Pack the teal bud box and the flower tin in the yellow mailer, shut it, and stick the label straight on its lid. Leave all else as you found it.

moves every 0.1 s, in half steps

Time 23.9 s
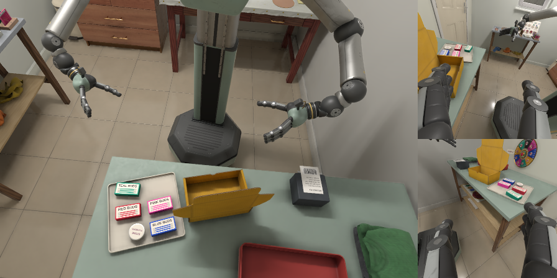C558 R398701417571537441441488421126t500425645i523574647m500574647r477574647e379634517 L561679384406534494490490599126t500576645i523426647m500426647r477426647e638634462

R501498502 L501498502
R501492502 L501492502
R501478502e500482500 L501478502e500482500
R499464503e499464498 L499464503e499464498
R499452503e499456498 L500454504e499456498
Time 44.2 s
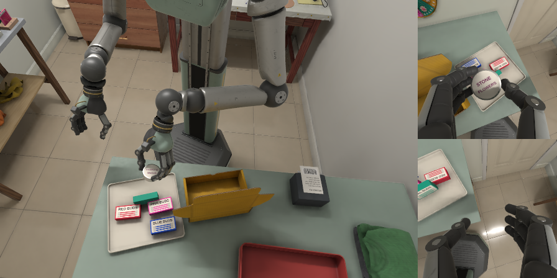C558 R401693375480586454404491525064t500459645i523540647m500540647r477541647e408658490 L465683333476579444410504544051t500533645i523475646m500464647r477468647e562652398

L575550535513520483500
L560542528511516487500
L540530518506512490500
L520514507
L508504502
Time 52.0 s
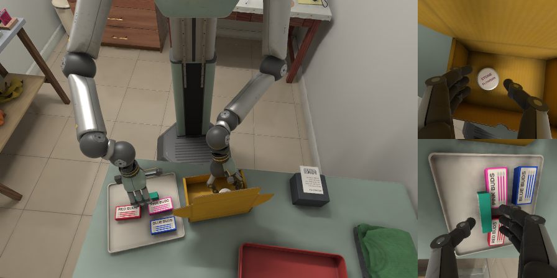C558 R449721326512598483524481405043t500469645i523529647m500529647r477530647e403640402 L529717333522588458404512474064t500540645i523464647m500458647r477461647e568654430

R502510503 L522432518498516497500m500502500
R503510501500500500500 L535446512496526493500m500503500
R504510502 L543458507493532492500i500499500e547496533
R501508502 L544462505493534492500e540498542
R501506502 L544464505493536492500e529502546
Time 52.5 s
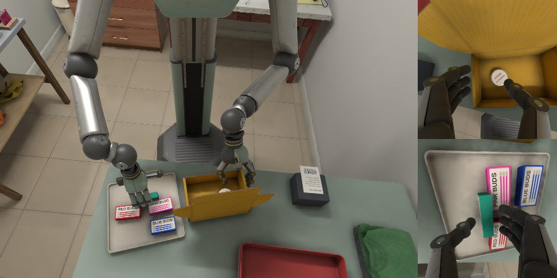C558 R449724326511598484524482405043t500469645i523529647m500529647r477530647e404640402 L537703335516585450401517497062t500541645i523462647m500461647r477461647e581653438

R501506502 L541466504493534492500
R501506502 L544464505493534492500
R501506502 L544466505495534491500
R501506502 L544466505495536491500
R501506502 L543464503493534492500
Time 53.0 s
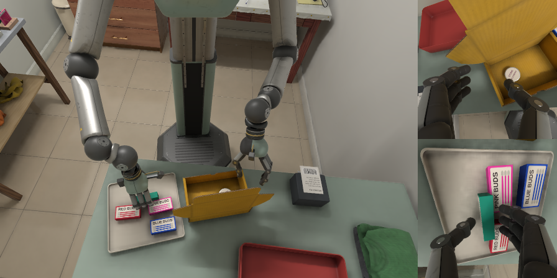C558 R450726326511598484524481405043t500469645i523529647m500529647r477530647e404641402 L549693336504582443408525529062t500541645i523461647m500461647r477461647e582656452

R501506502 L541464504493534492500e480510521
R501506502 L544466505492534491500e481508506
R501506502 L545468502493534492500e484506493
R501504502 L538472499495534491500e495500475
R498504501 L532476488495534491500
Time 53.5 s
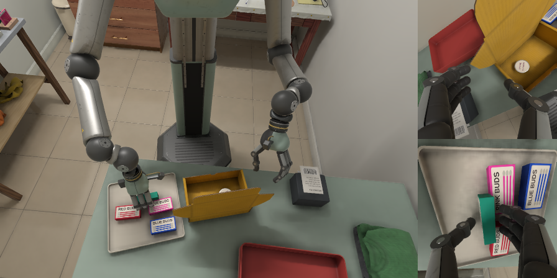C558 R450728326511598484524481405043t500469645i523529647m500529647r477530647e405641402 L560684336491578438424534555062t500541645i523461647m500461647r477461647e578658454

R498506501 L526484476495536491500
L518492462495536491500
L511500455496534493500
L507502452494534494500
L506500455494532494500
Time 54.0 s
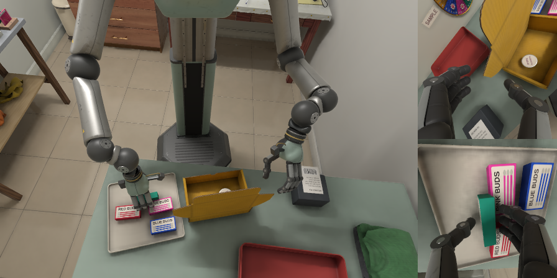C558 R450729326511598484524481405043t500469645i523529647m500529647r477530647e405641402 L564683325476576440448542574062t500541645i523461647m500461647r477461647e586652441

L505500465494524494500
L503498477495516496500
L502498492
hold
hold
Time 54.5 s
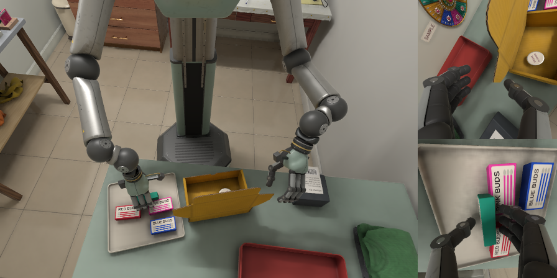C558 R450729326511598484524481405043t500469645i523529647m500529647r477530647e405641402 L565683319470575441459546579062t500541645i523461647m500461647r477461647e588649435

hold
L498498501
hold
L497498502
hold
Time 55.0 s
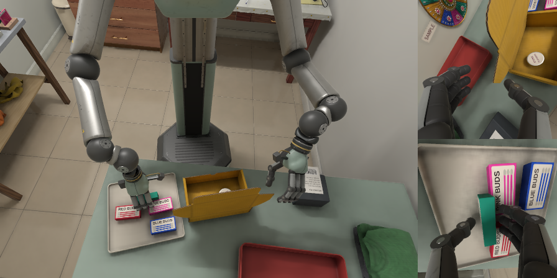C558 R450729326511598484524481405043t500469645i523529647m500529647r477530647e405641402 L565683319471575441459546579062t500541645i523461647m500461647r477461647e588650435

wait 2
Rt500503500i500496500m500496500r500496500
Rt500505500i500495500m500495500r500495500
Ri500495500m500495500r500495500
Rt500505500i500495500m500495500r500495500
Rt500505500i500495500m500495500r500495500
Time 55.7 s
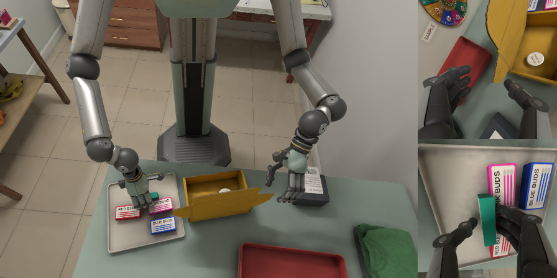C558 R450729326511598484524481405033t500473645i523524647m500524647r477525647e405641402 L565683319471575441459546579062t500541645i523461647m500461647r477461647e588650435

Rt500505500i500495500m500495500r500495500
Rt500505500i500495500m500495500r500495500
Rt500505500i500495500m500495500r500495500
Rt500505500i500495500m500495500r500495500
Rt500505500i500495500m500495500r500495500
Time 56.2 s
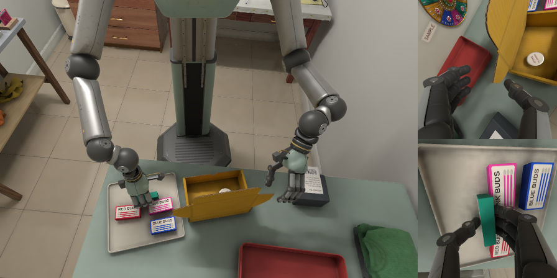C558 R450729326511598484524481405021t500479645i523517647m500517647r477518647e405641402 L565683319471575441459546579062t500541645i523461647m500461647r477461647e588650435

Rt500501500i500499500m500499500r500499500
Rt500505498i500498499m500498499r500498499
Rt500509496i500496498m500496498r500496498
Rt500512496i500494498m500494498r500495498
R501490502t500511496r500495498
R501474502t500511496i500494498m500494498r500494498
R502454503
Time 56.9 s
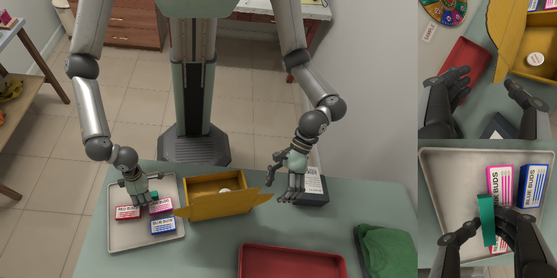C558 R450725326511598484524481405019t500480645i523517647m500517647r477517646e404641402 L565683319471575441459546579062t500541645i523461647m500461647r477461647e588650435

R509438504
R519428505
R526422506
R541432507e519482468
R561450506500502500500e524474457
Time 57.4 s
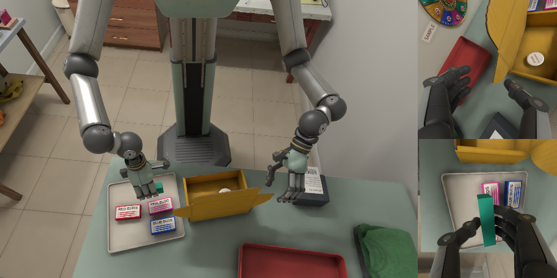C558 R458707327511598483524481405019t500480645i523516647m500516647r477517646e405639399 L565683319471575441459546579062t500541645i523461647m500461647r477461647e588649435

R577470506500504500500e530472453
R586484509502504499500e538470450
R590492508502504499500e546468451
R590494508500506500500e556480461
R590494508
